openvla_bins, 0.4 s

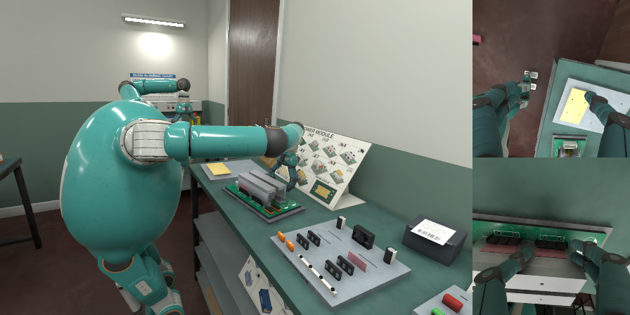R 184 115 986, -23 96 16, 68 28 -68, 60, tips 0 -39 146, 12 37 146, -12 39 147. L -281 -151 1286, -3 95 31, 83 -14 54, 105, tips 0 62 145, 12 -61 147, -12 -61 147. Base. Camera 482, 2 -95 -31

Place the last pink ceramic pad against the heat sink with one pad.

131 122 128 128 128 128 123 128 128 128 128 128 128 128 128 128 128 128 128 128 128 128 214 128 128 128 128 128 128 128 128 128 128 128 128
